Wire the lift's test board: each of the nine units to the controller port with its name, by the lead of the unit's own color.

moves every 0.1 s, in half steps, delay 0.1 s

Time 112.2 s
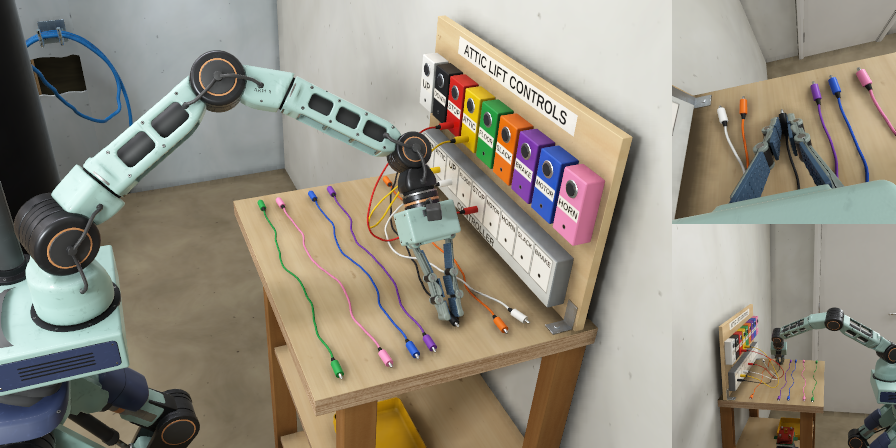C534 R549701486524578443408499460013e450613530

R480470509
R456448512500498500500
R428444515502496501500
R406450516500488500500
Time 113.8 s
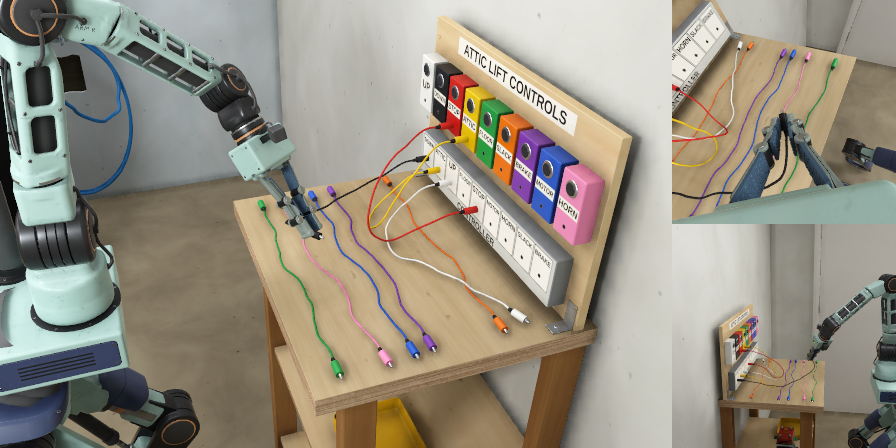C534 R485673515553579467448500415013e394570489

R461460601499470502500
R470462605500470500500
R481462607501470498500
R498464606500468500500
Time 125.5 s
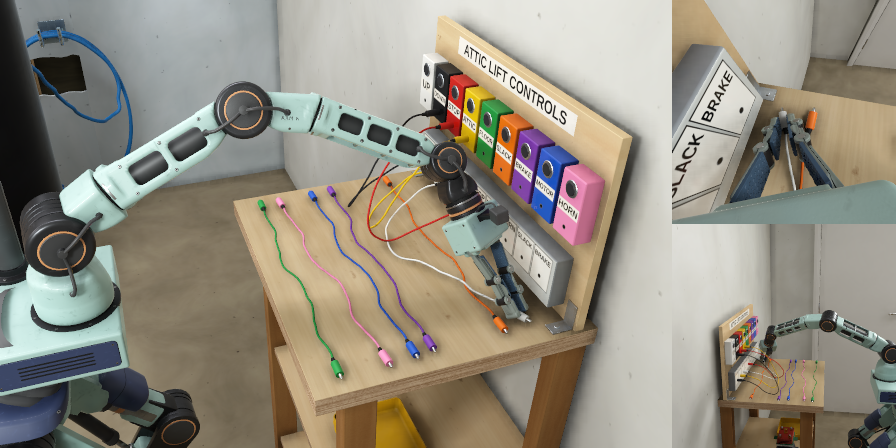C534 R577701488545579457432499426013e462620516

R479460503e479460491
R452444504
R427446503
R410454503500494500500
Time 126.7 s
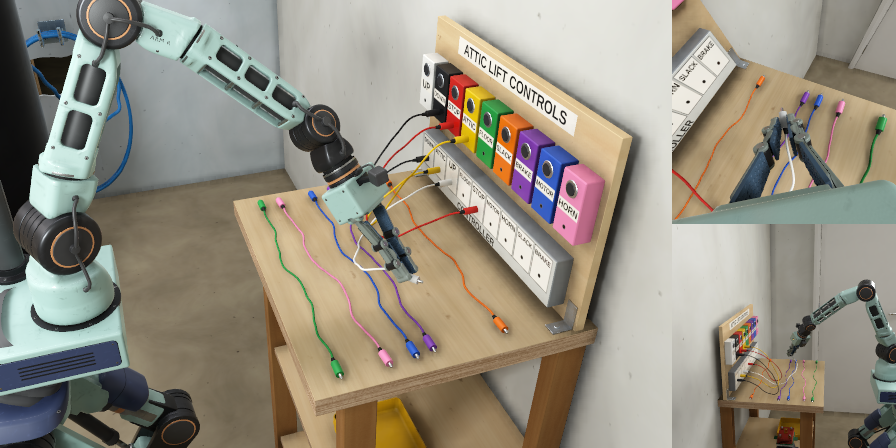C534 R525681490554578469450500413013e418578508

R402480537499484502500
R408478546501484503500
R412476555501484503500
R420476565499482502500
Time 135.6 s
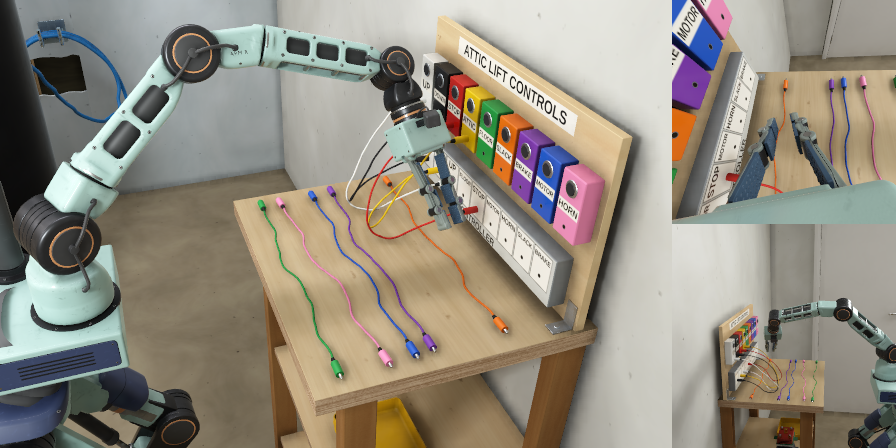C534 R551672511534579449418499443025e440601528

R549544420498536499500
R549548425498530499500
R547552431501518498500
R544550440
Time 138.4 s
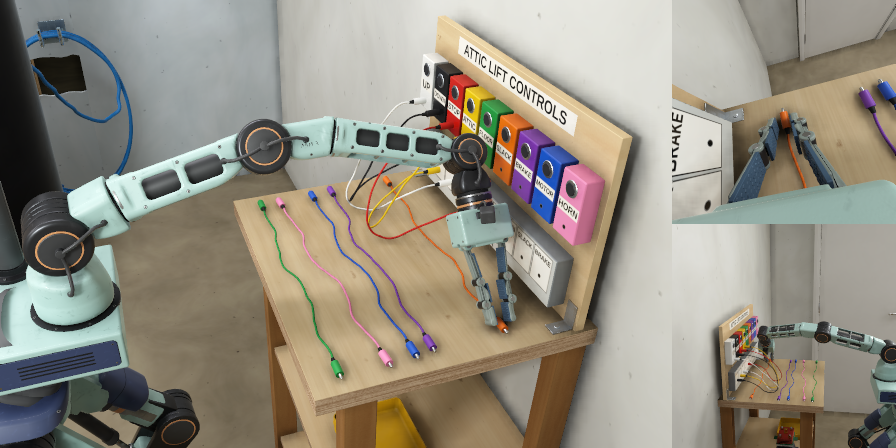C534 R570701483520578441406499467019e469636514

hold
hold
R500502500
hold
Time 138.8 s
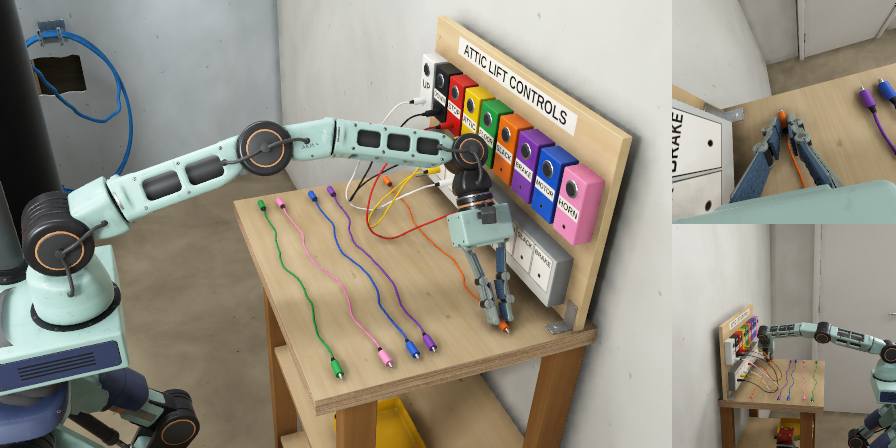C534 R570701483520579441406499467013e469637513

R499488497
R497464493
R493432488500498500500
R489410483500494500500
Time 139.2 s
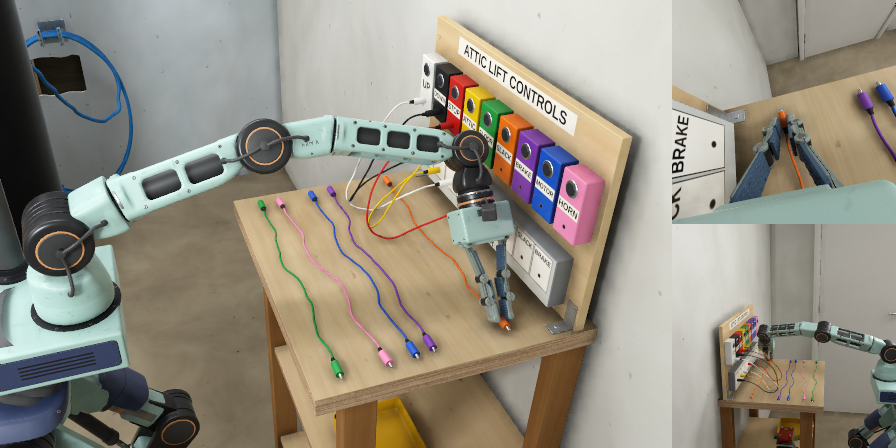C534 R570698482520579441406499467013e469635513

R490398482500488500500
R491394480500480500500
R491394480500476500500
R490394479498472499500
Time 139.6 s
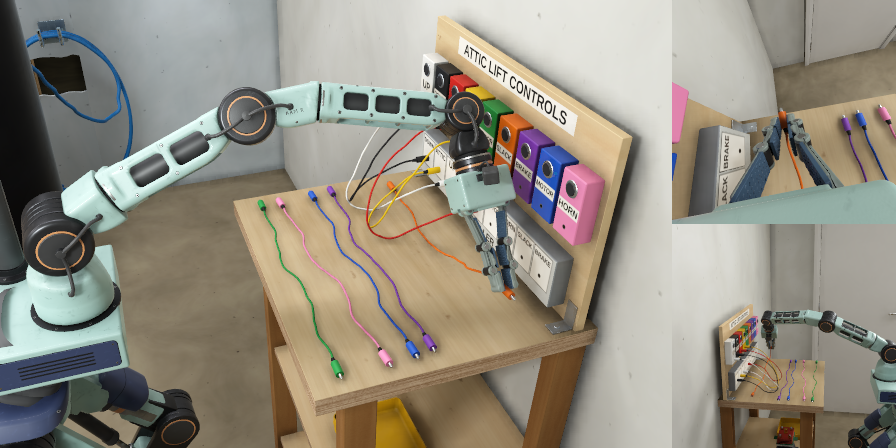C534 R568677479525579444409499458013e463619512

R493394478498470499500
R495394478500470500500
R496396476500472500500
R496396476500472500500
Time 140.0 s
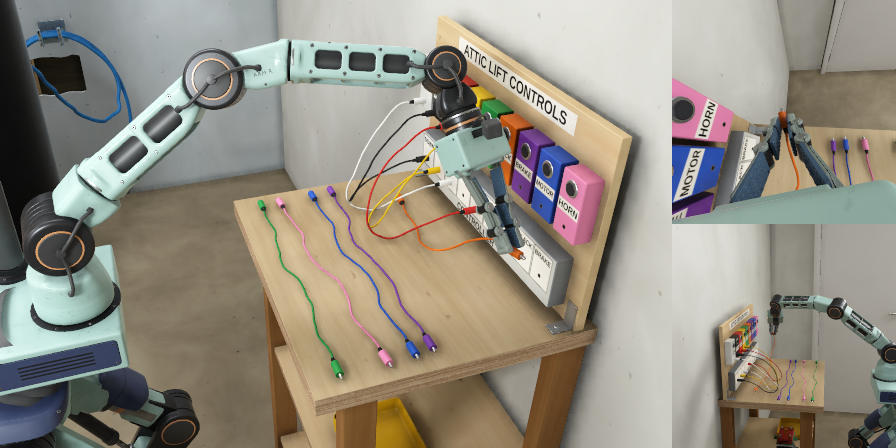C534 R567654474537579450420499439013e453602507

R497394479500470500500
R498394477500470500500
R496396476500470500500
R493398478500470500500
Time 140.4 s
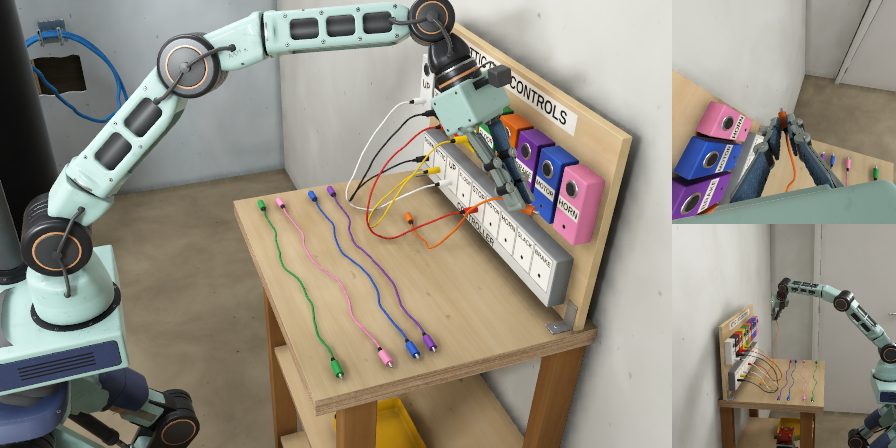C534 R566631469547579460436499423013e447594499

R480402482500470500500
R463410490500470500500
R451446502500472500500
R447500516500476500500
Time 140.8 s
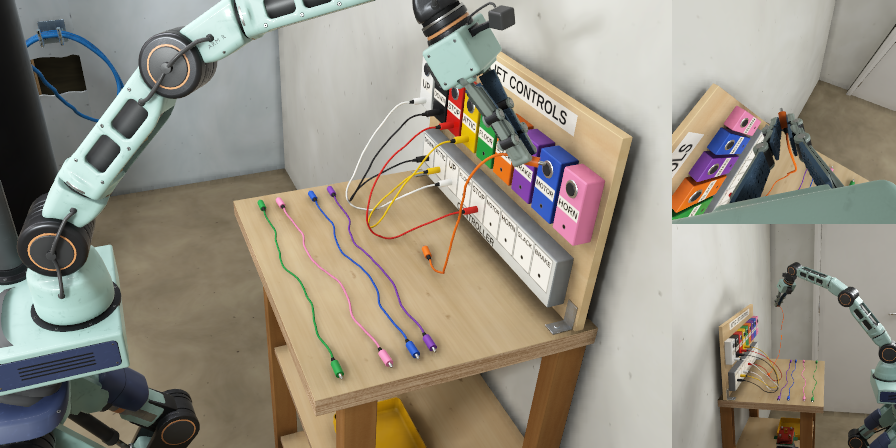C534 R562610466554579472455499411013e442589490

R449544524500478500500
R449568531500476500500
R449582534502472501500
R459592538501470503500
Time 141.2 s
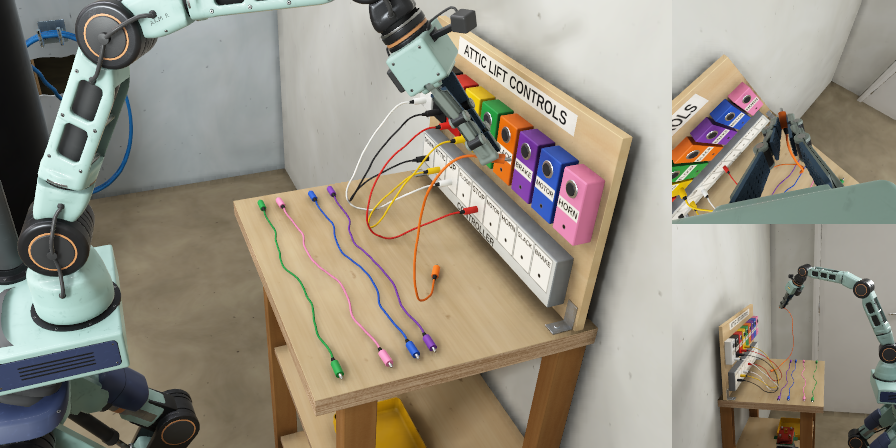C534 R550616470560578482472500404013e422577489

R471596538501470503500
R481600540501468503500
R489600538499468502500
R501602539499470502500
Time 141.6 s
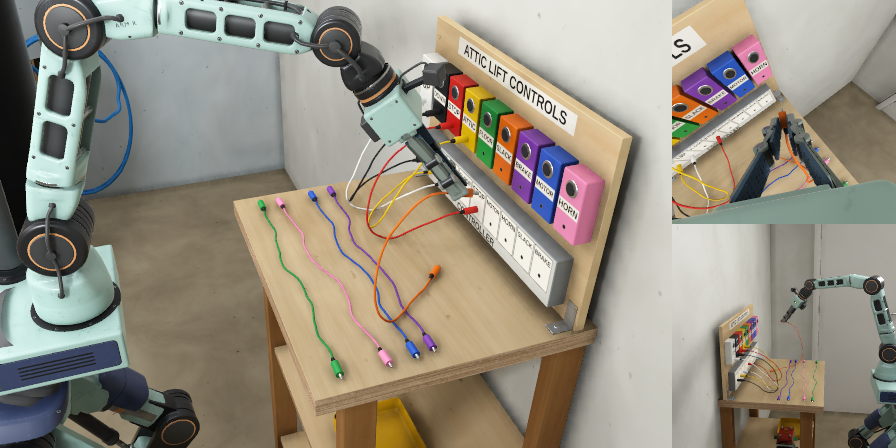C534 R543636479562579497495500400013e413573487

R509600541502470501500
R522598540502470501500
R534592539500470500500
R548586540500474500500
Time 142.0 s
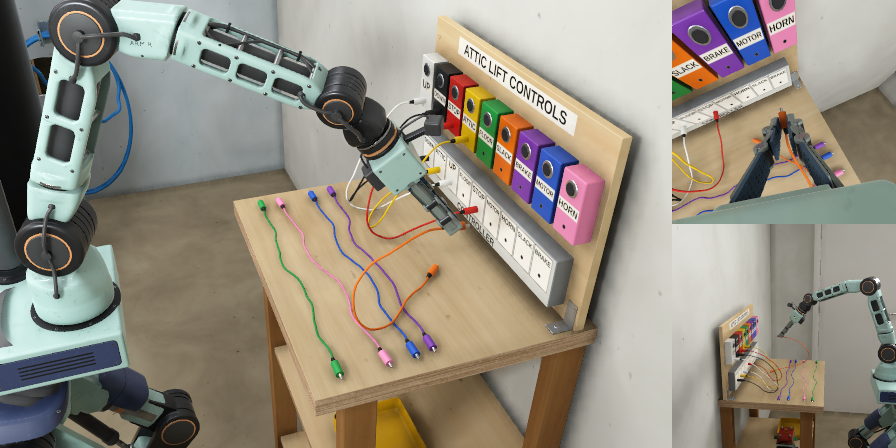C534 R545658487560579511518500402013e419575485

R558580540500478500500
R564568537
R566556534501496498500
R560544529
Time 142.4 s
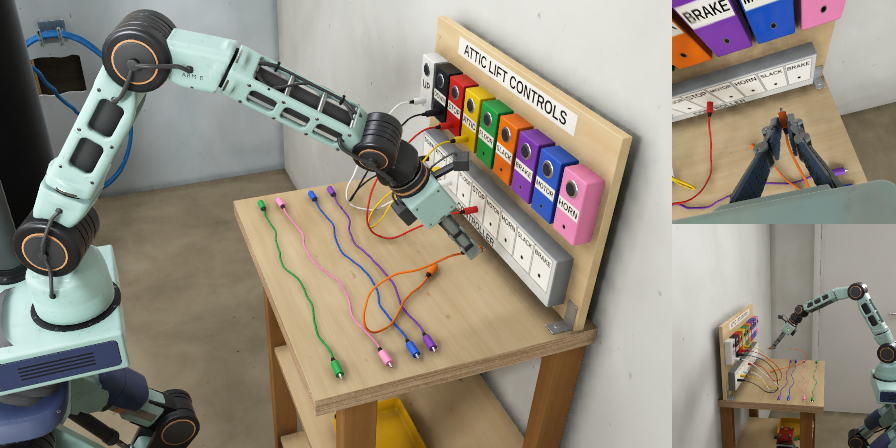C534 R557675495557580520532500405013e436584483

R554532520
R541520514
R527514510498500499500
R514506504
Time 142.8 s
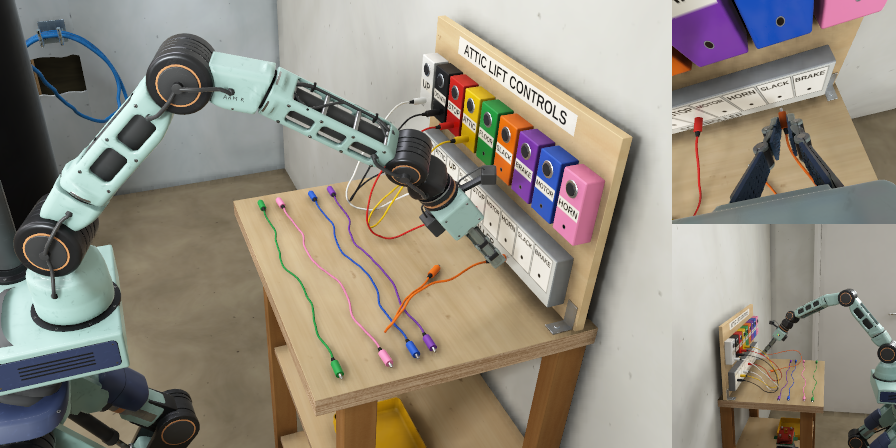C534 R568683501557579520533500406013e447592485

R503502502
hold
hold
hold
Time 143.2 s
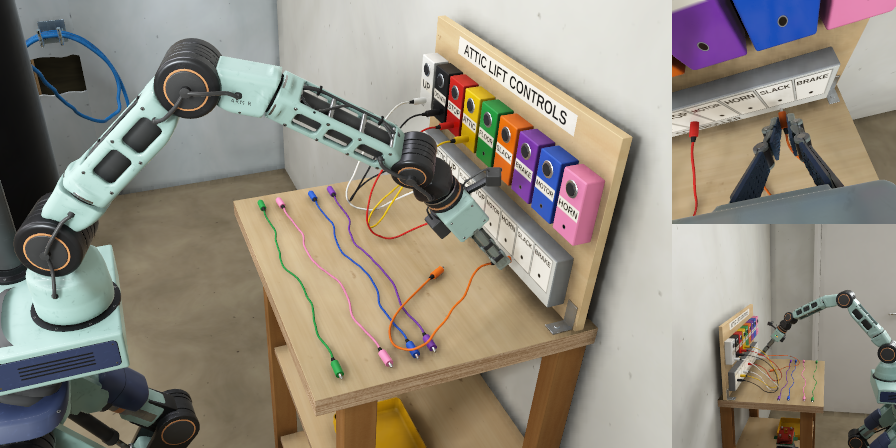C534 R570684501558579520533499406013e449594486

hold
hold
R509500501500502500500
R517498504502504501500
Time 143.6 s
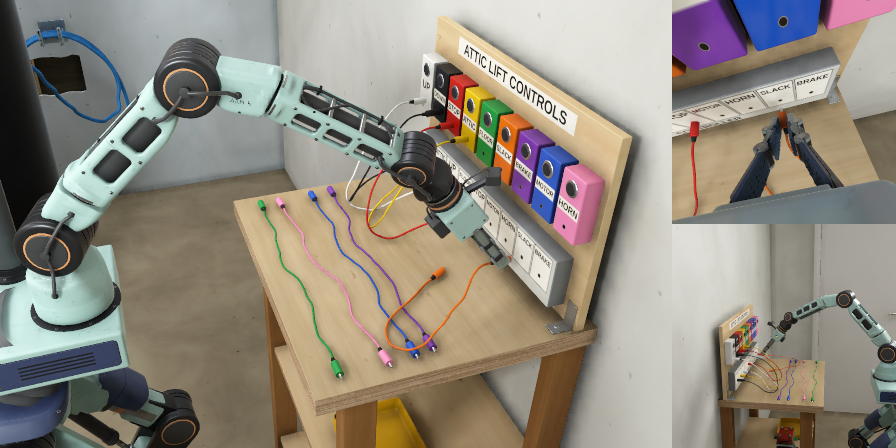C534 R570684501558579520533500406013e449594486

R516500505
R512500503500502500500
R511500502
R512500503
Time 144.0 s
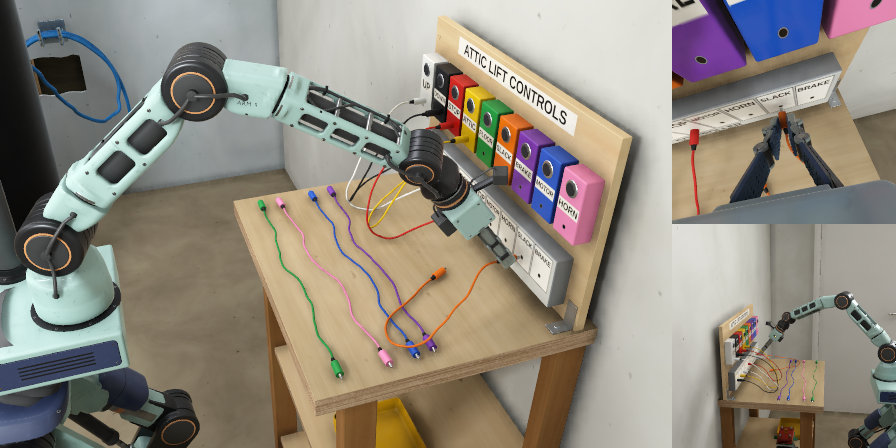C534 R573684502558579519531500405013e451596487

R516500505499498497500
R520500506502496494500
R528502509
R533502512502498494500
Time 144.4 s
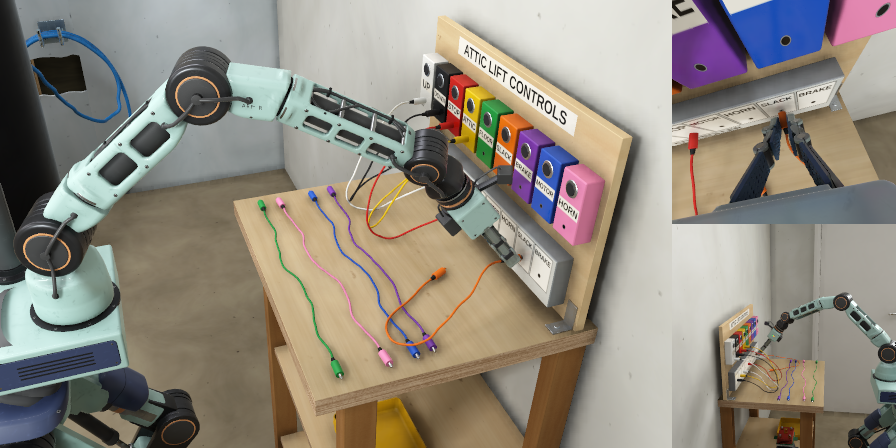C534 R575684502558579520532500405013e452597487

R528502511
hold
hold
hold
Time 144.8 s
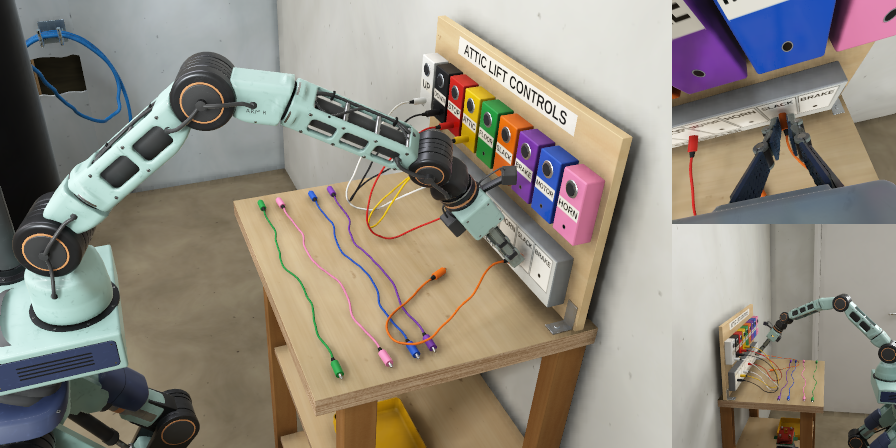C534 R577684503558579521533500406013e454599487

R509498504500500496500
R500498500500500500500
R498496499
hold
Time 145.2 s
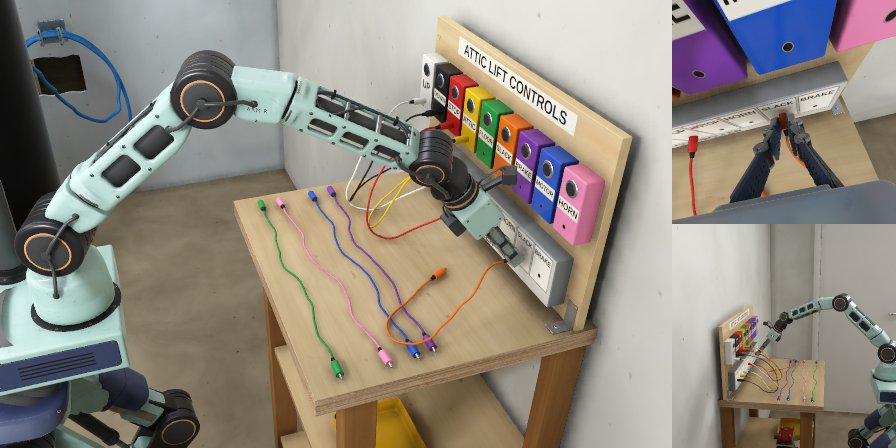C534 R577684503557579520533500406013e453599487

hold
hold
hold
R497498501500500500512
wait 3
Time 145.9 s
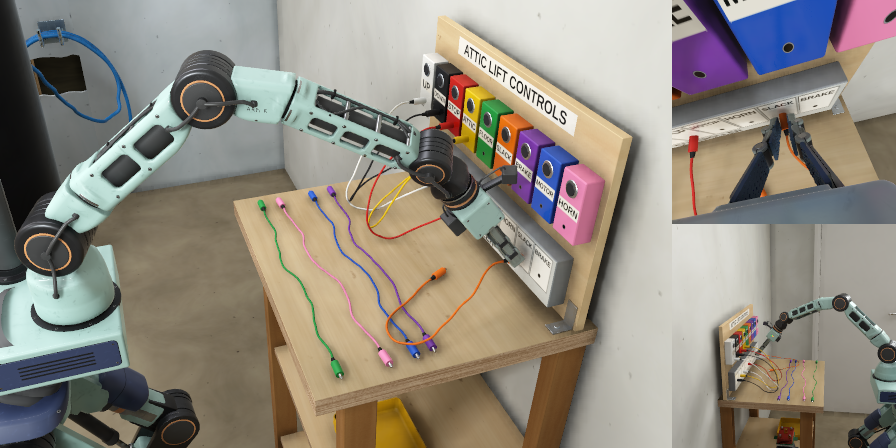C534 R577684503557579520533500406019e453598487

hold
hold
R486490496500498500500
R464472489500494500500
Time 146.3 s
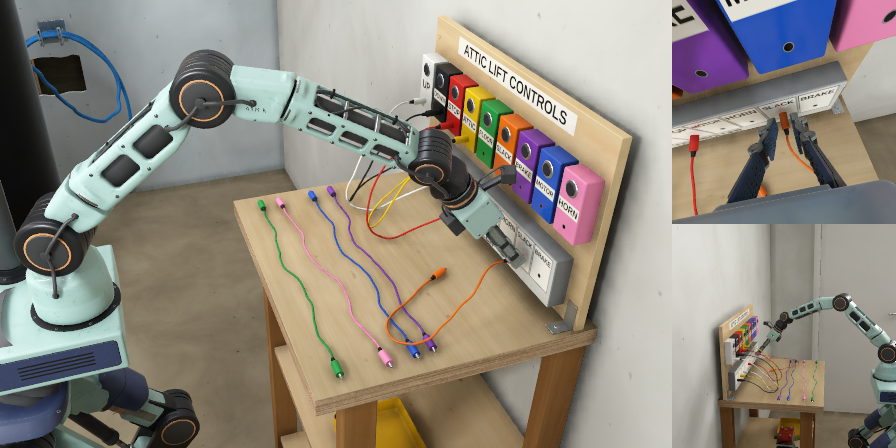C534 R576684503557579521533500406025e453598487

R438460486500486500500
R418462494500474500500
R410480506500466500500
R409508522500464500500
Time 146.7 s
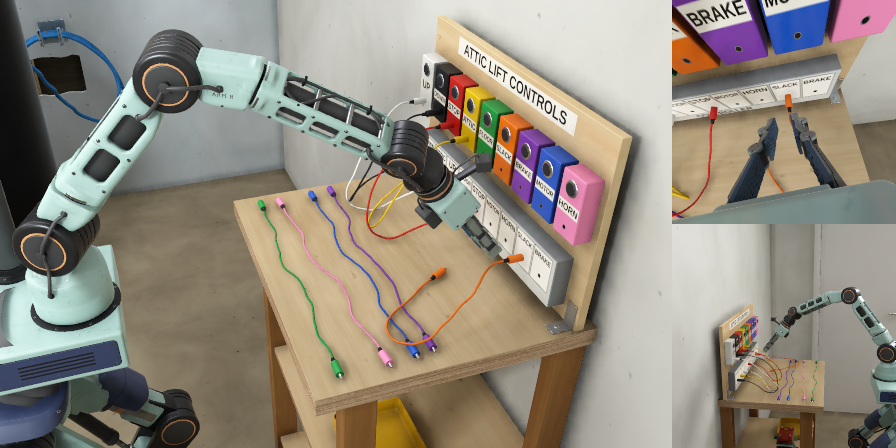C534 R562676501555579528546500411025e443589481

R422536535501464503500
R440552537501468503500
R463556531501474503500
R479554525500484500500
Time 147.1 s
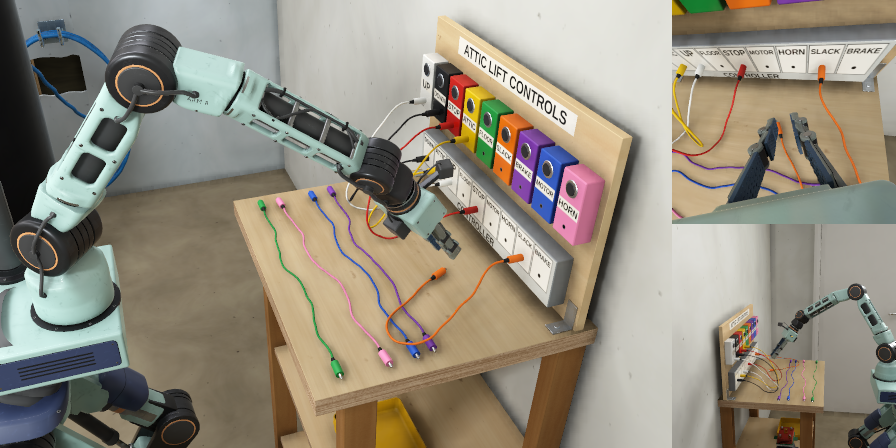C534 R547684508546579541566500425025e437585473

R488542518500492500500
R493530510
R497518505
hold
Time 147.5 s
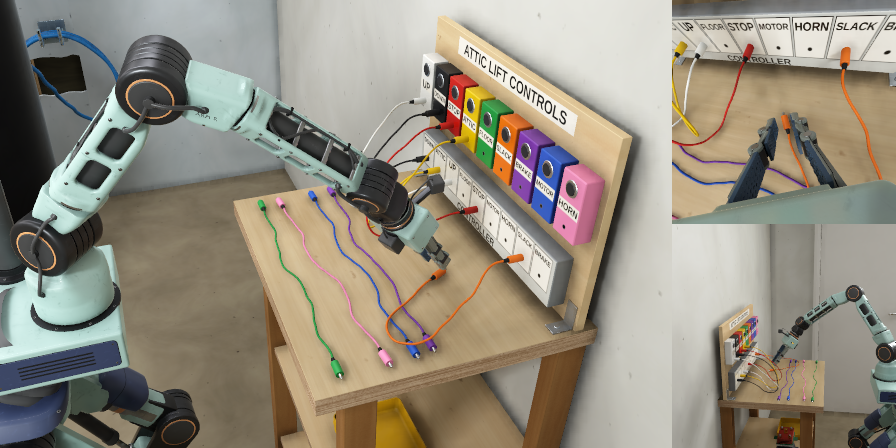C534 R544692511544579543570500429025e440588470

hold
hold
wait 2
R504516505500496500500
R509532508500494500500
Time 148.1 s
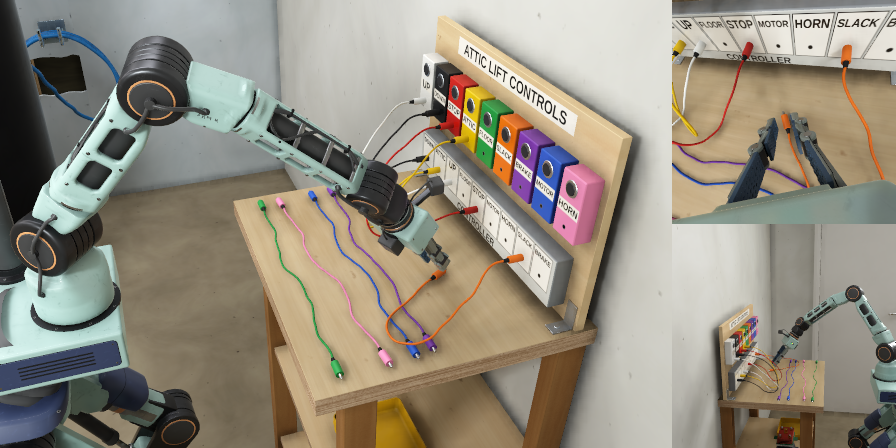C534 R544693511544579543570500429025e441589470

R507538507
R502530504500498500500
R500520500
R500514500
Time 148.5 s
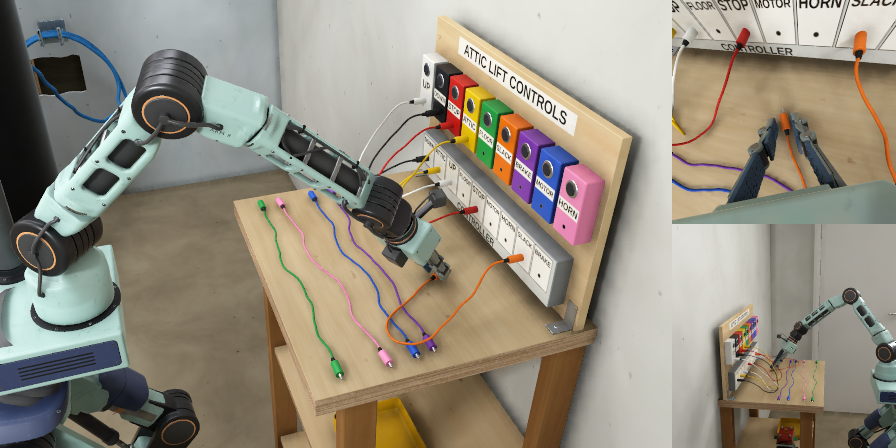C534 R545700513542579544572500431025e445593468

R499508502
hold
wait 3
R500504500500500500490
R500504500500500500490
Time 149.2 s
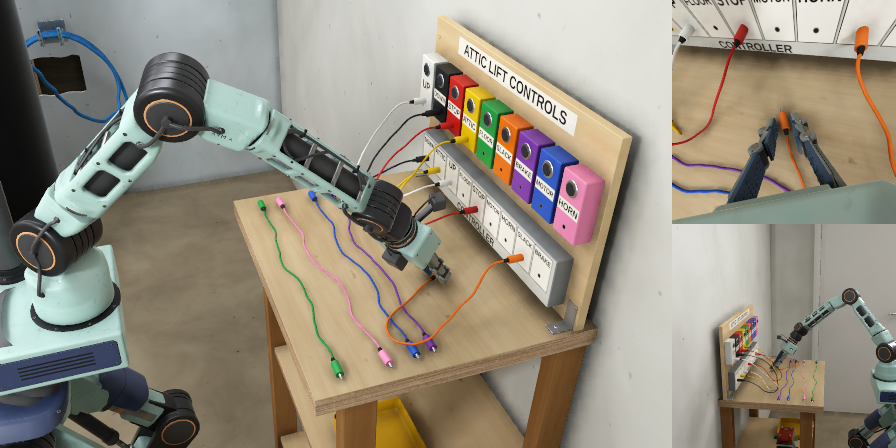C534 R545701513542579544572500431025e446593468

R500504500499500502490
R500502500499500502485
R500502500500500500500
hold
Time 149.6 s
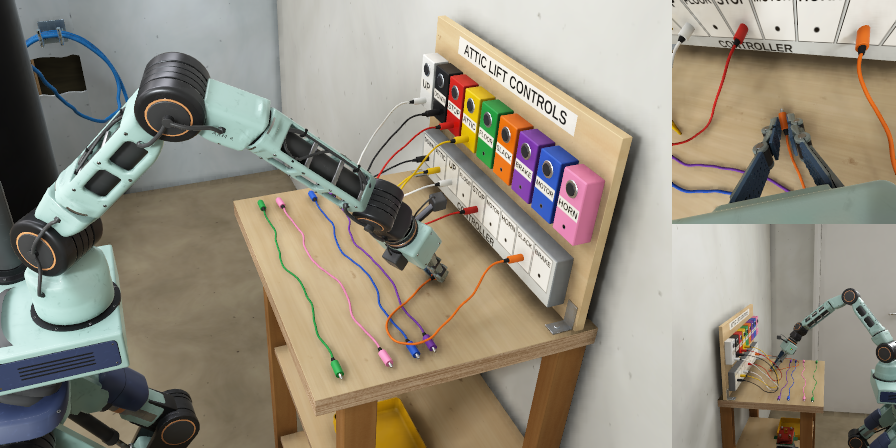C534 R545701513542579544572500431013e446594468

hold
hold
R500488500
R497466501500504500500
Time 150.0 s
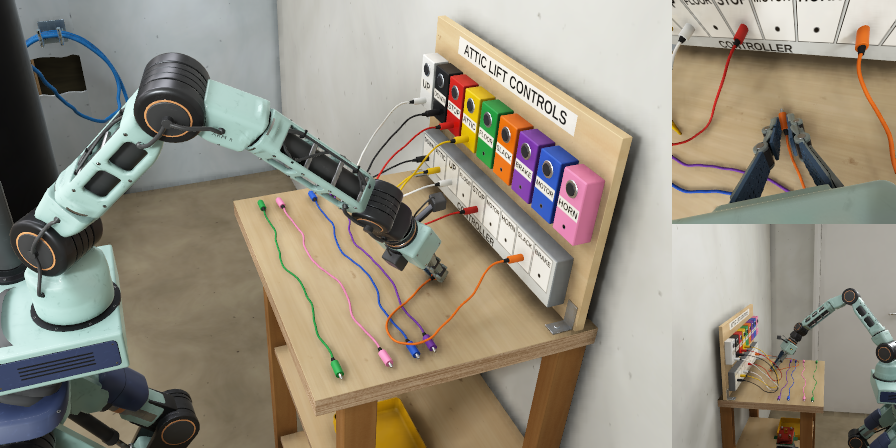C534 R545701513542579545572500431013e446594468

R495436504500510500500
R495414508500520500500
R498402511500528500500
R502398516500530500500
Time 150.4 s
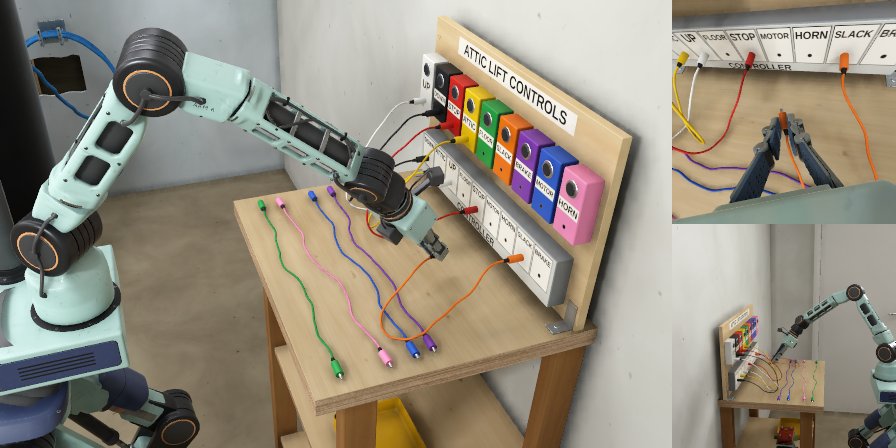C534 R545686514547579540564500423013e439587473

R513402520499532502500
R527408525499532502500
R538420529500530500500
R549438532501528498500
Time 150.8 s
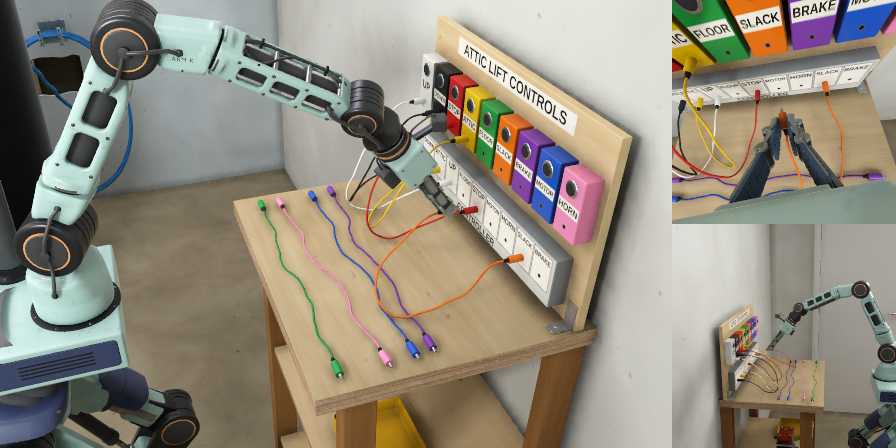C534 R549665518554580527545500411013e429580486

R553458532501522498500
R548480529500512500500
R539492521
R529498514
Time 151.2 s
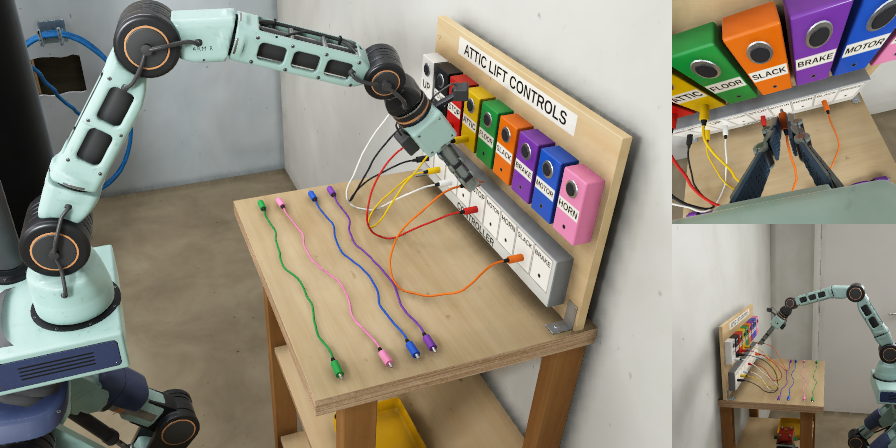C534 R559658525557580520533500406013e433583495

R516498508
hold
hold
R501500498
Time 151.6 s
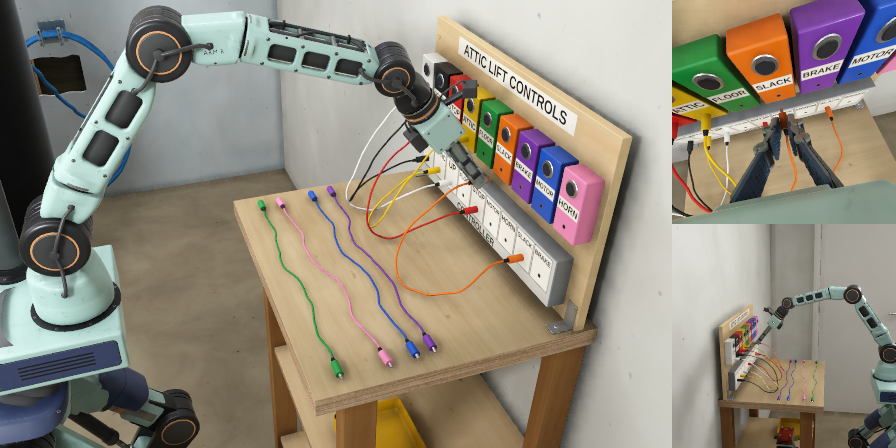C534 R562657526557579520533500406013e436585497

hold
hold
hold
R504488500500502500500
R509476501500504500500
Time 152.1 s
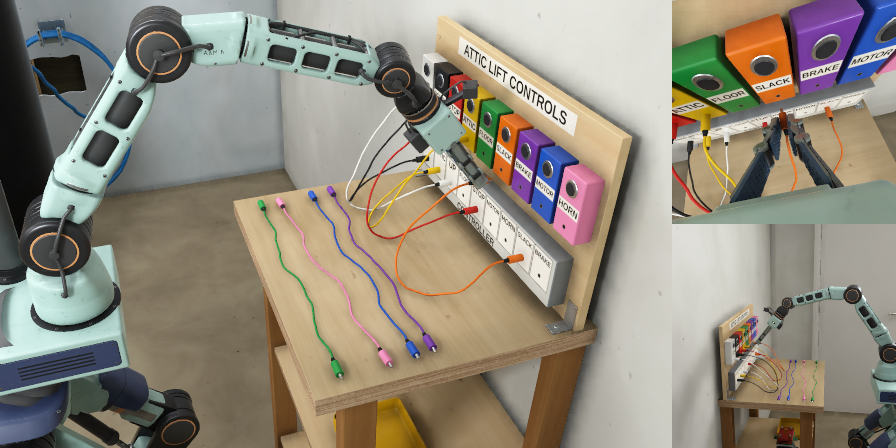C534 R562657526557579520533500406013e437585496

R512476503500504500500
R514486504500504500500
R514494504
R511498505
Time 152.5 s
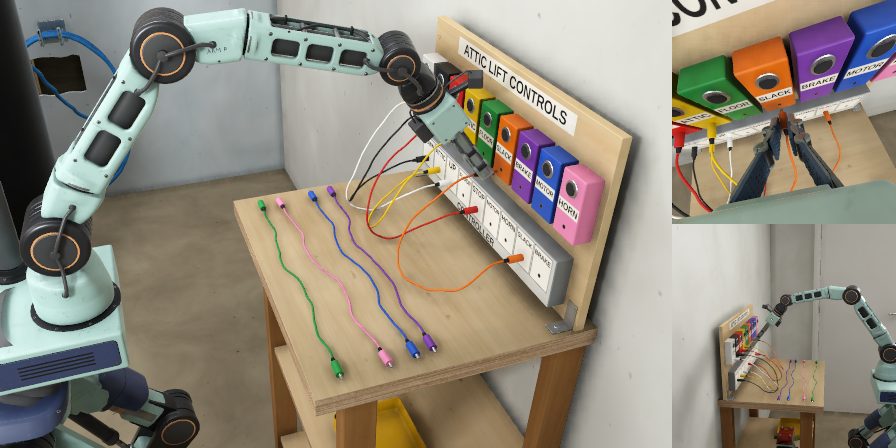C534 R565653526558579518530500405013e438586498

R509498504
R511500505
R518500505499498497500
R523500505500494496500
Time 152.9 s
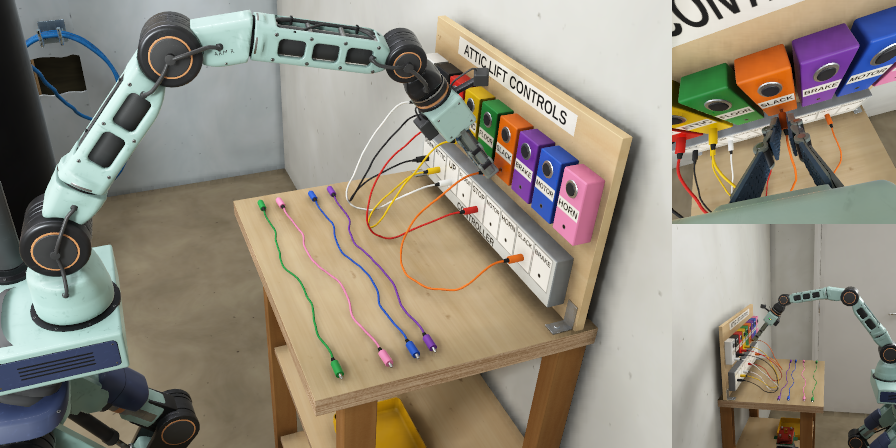C534 R567653527557580518530500405013e440588499

R528502509502496494500
R536502511503498492500
R530502510
hold
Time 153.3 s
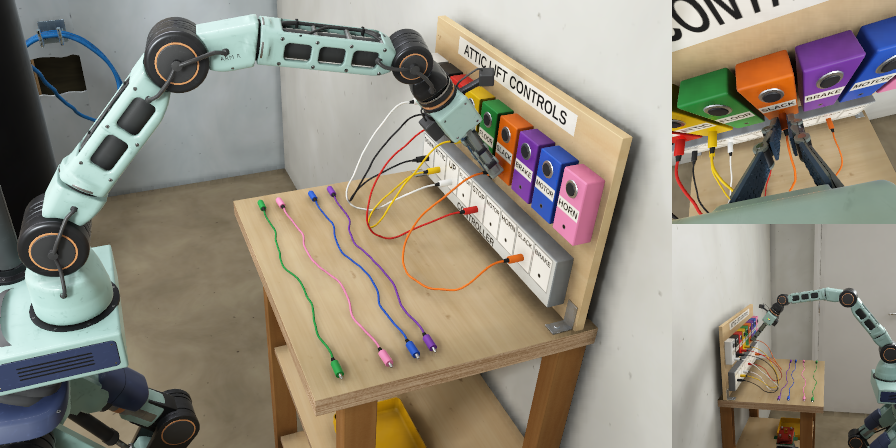C534 R569653528557579520533500406013e443590498

hold
hold
hold
R509500504500502496500
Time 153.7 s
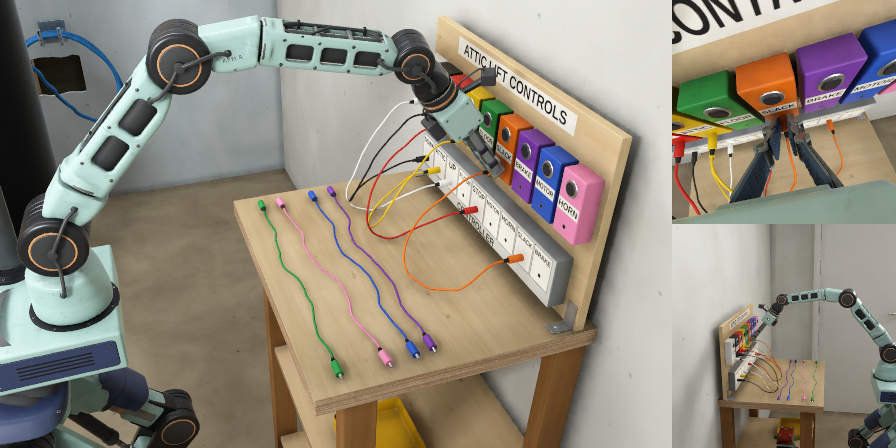C534 R569653528557579520533500406013e443591498

R500498500500502500500
R497498498500500500500
hold
hold
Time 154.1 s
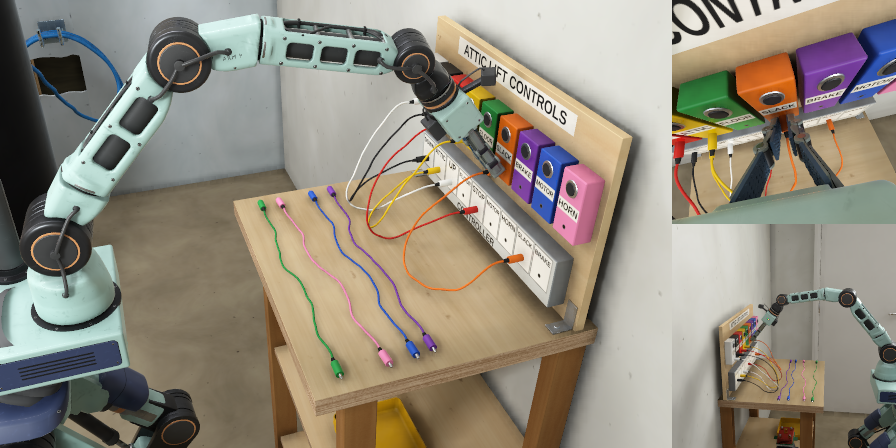C534 R569653528558579520533500405013e442590498

hold
hold
R498498499500500500512
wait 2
R498502499
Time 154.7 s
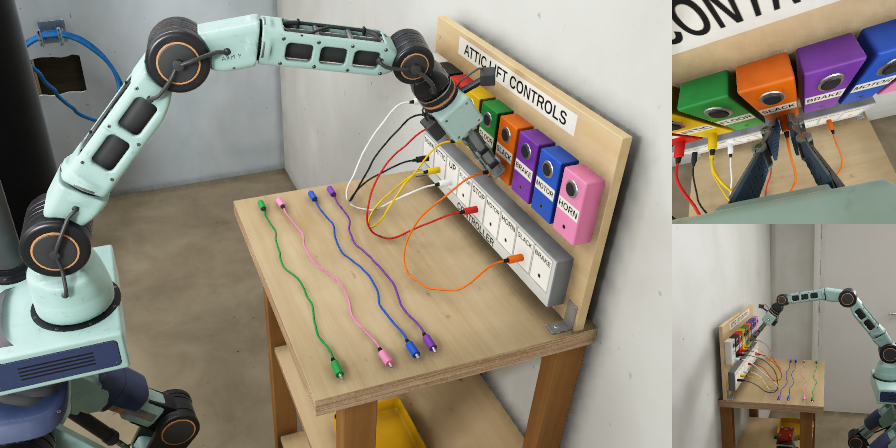C534 R569653528558579520533500405022e442590498

R483500494
R453492481
R428488468500508500500
R415490459500518500500
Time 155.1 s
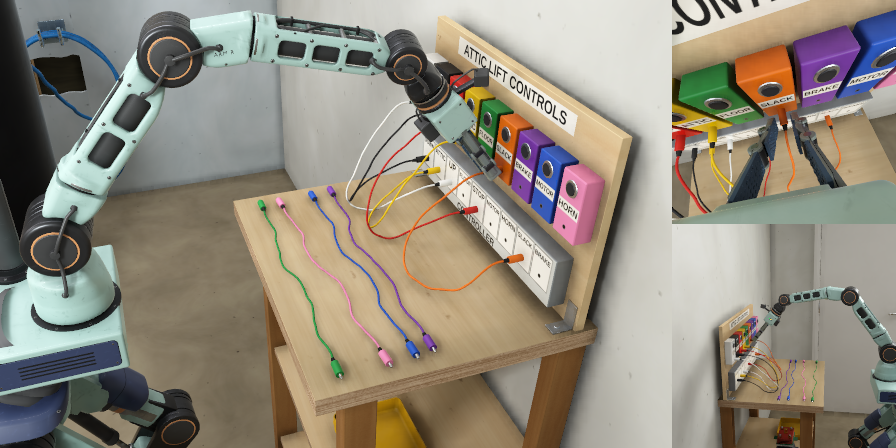C534 R565652526558579520533500405025e438586497

R416498457499526502500
R423504453499534502500
R434508450499538502500
R440514449501538503500
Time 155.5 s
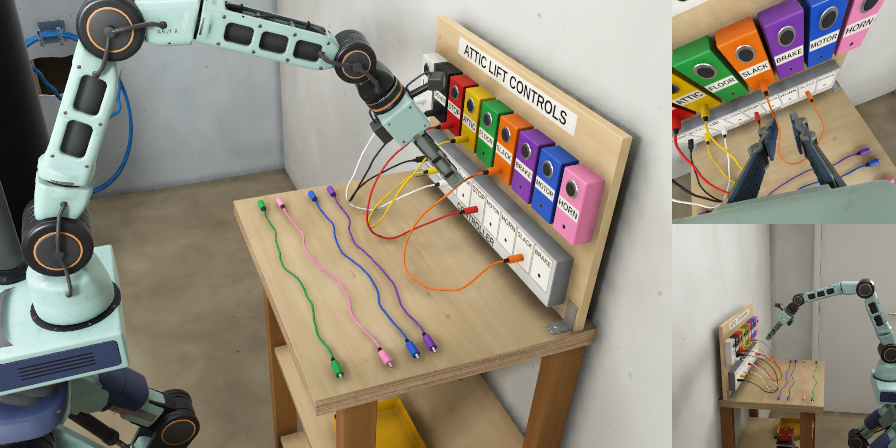C534 R547651517561579509515500401025e419576496

R445516445501538503500
R450520441499538502500
R455524440499538502500
R462528437499538502500
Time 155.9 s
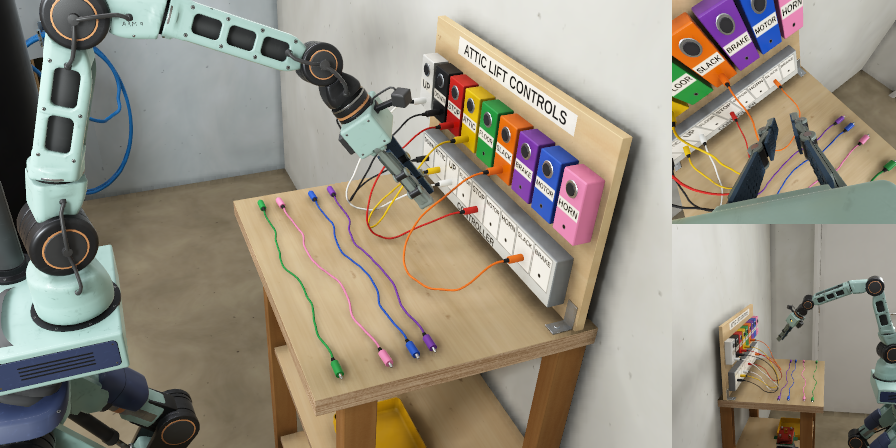C534 R534654505561579492487500401025e409573496

R466532435500538500500
R469534434500538500500
R471536434499538502500
R474538433499538502500e512506522
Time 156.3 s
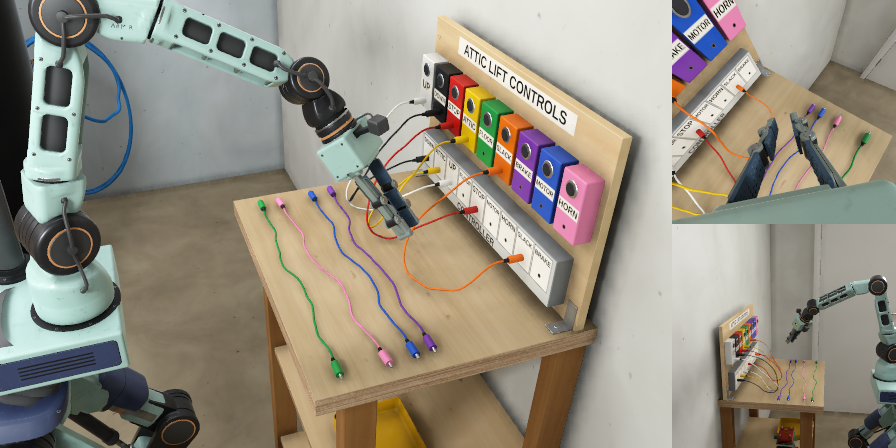C534 R527661491556579475460500409025e406572496

R476540434500538500500
R476540437500538500500
R479544436499538502500
R483548439499536502500
